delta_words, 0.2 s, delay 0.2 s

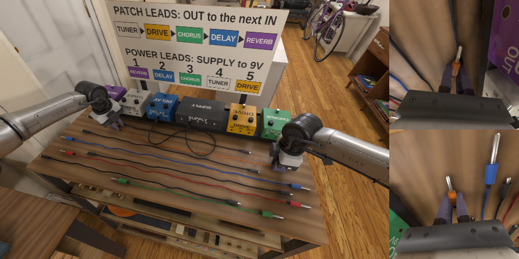R 282 503 305, 0 100 0, -22 0 -98, 12. L -320 502 497, 11 98 14, 59 -18 79, 13. Base. Camera 517, 0 73 68, 100 0 0

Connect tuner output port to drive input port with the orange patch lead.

R left 5 up 24 away 1 ccw 1 close 12 L up 23 near 8 cw 1 close 13 B500500500
